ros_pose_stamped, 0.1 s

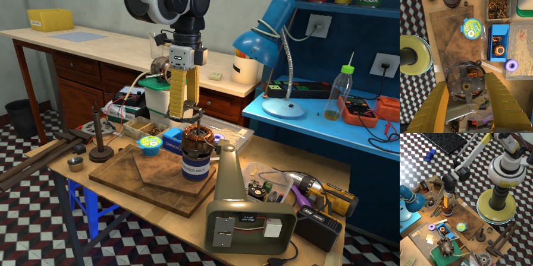R 419 -471 243, 0 -1 -100, 79 -61 0, 77. Camera -196 -328 533, 83 -26 -49, -26 -96 6
pose: {position: {x: 0.4186, y: -0.4715, z: 0.2432}, orientation: {x: 0.899, y: 0.439, z: -0.003, w: 0.002}}
gripper: {position: 0.0768}

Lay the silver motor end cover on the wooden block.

pose: {position: {x: 0.4325, y: -0.4303, z: 0.2359}, orientation: {x: 0.924, y: 0.383, z: -0.001, w: -0.002}}
gripper: {position: 0.0659}
